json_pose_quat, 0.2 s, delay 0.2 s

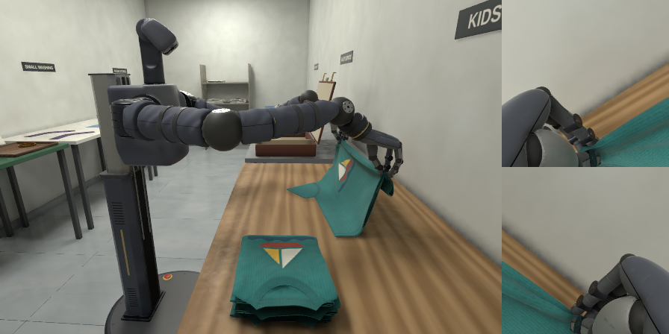R 785 -222 193, 22 1 -98, 97 8 22, 0, tips 16 37 125, 21 51 126, 2 51 126, -12 47 122, -28 49 109. L 752 191 194, 21 1 -98, -97 -8 -21, 0, tips 15 -37 125, 22 -50 126, 5 -52 126, -12 -47 122, -28 -49 109. Base. Camera 486 -1009 443, -10 95 -29, 100 9 -2
{"right": {"position": [0.785, -0.222, 0.193], "rotation": [0.076, 0.674, 0.731, 0.078], "gripper": 0.000, "thumb": [0.016, 0.037, 0.125], "index": [0.021, 0.051, 0.126], "middle": [0.002, 0.051, 0.126], "ring": [-0.012, 0.047, 0.122], "little": [-0.028, 0.049, 0.109]}, "left": {"position": [0.752, 0.191, 0.194], "rotation": [0.078, -0.730, 0.675, -0.073], "gripper": 0.000, "thumb": [0.015, -0.037, 0.125], "index": [0.022, -0.050, 0.126], "middle": [0.005, -0.052, 0.126], "ring": [-0.012, -0.047, 0.122], "little": [-0.028, -0.049, 0.109]}, "base": [0.000, 0.000, 0.000]}

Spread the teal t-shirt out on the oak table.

{"right": {"position": [0.795, -0.216, 0.248], "rotation": [0.101, 0.679, 0.719, 0.106], "thumb": [0.020, 0.077, 0.104], "index": [0.019, 0.028, 0.115], "middle": [0.005, 0.039, 0.119], "little": [-0.028, 0.050, 0.109]}, "left": {"position": [0.770, 0.199, 0.249], "rotation": [0.106, -0.719, 0.680, -0.102], "thumb": [0.020, -0.076, 0.104], "index": [0.018, -0.027, 0.114], "middle": [0.005, -0.040, 0.119], "little": [-0.028, -0.050, 0.109]}}
